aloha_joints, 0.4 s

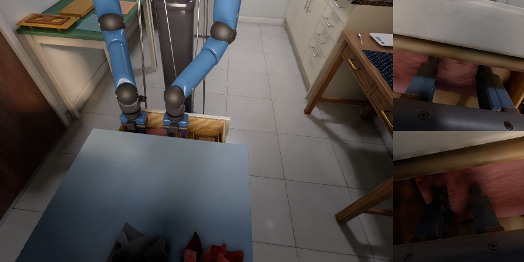R joints -25 -7 82 0 -74 24, 342 -96 14, 1 0 -100, 0 100 0, 34. L joints -30 -7 82 0 -75 30, 332 70 15, 0 0 -100, 0 100 0, 49. Torso joints 739. Base. Camera 892 199 727, -65 -5 -76, -11 99 3
[-0.525, -0.119, 1.423, 0.000, -1.302, 0.530, 0.53, -0.429, -0.129, 1.432, -0.001, -1.296, 0.426, 0.36, 0.739, 0.000, 0.000, 0.000]

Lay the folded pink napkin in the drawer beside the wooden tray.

[-0.505, -0.127, 1.428, 0.000, -1.298, 0.509, 0.60, -0.409, -0.130, 1.429, 0.003, -1.301, 0.405, 0.40, 0.738, 0.000, 0.000, 0.000]
